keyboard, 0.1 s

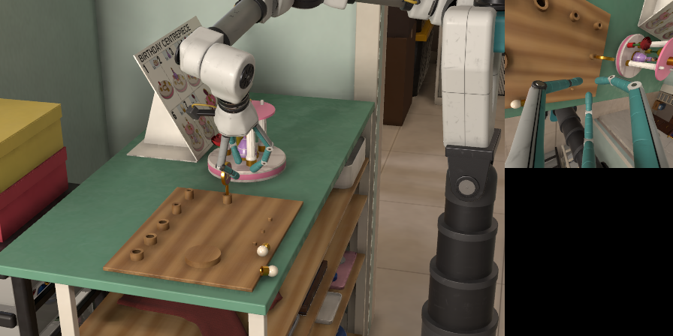R -35 683 1583, 5 87 50, 59 -43 68, 29, tips 0 -21 199, 18 11 200, -18 10 199. Camera 813, -1 40 92, 100 2 0

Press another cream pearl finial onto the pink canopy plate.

> d6 f8 s24 k4 q3
